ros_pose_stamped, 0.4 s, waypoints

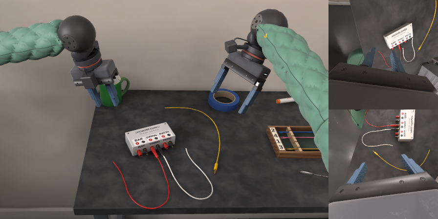R 840 24 201, -41 12 -90, 19 98 5, 97. L 625 282 167, 20 -18 -96, 47 -84 26, 43. Camera 190 -315 701, 60 52 -61, 68 -73 4
right_pose: {position: {x: 0.8403, y: 0.0242, z: 0.2008}, orientation: {x: -0.088, y: -0.971, z: -0.044, w: 0.218}}
right_gripper: {position: 0.0970}
left_pose: {position: {x: 0.6252, y: 0.2816, z: 0.1668}, orientation: {x: 0.957, y: 0.257, z: 0.074, w: 0.114}}
left_gripper: {position: 0.0429}

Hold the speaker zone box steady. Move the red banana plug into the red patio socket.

right_pose: {position: {x: 0.8306, y: 0.1230, z: 0.1111}, orientation: {x: -0.149, y: -0.910, z: -0.079, w: 0.378}}
right_gripper: {position: 0.0940}
left_pose: {position: {x: 0.6378, y: 0.1814, z: 0.1092}, orientation: {x: 0.866, y: 0.441, z: 0.129, w: 0.196}}
left_gripper: {position: 0.0189}
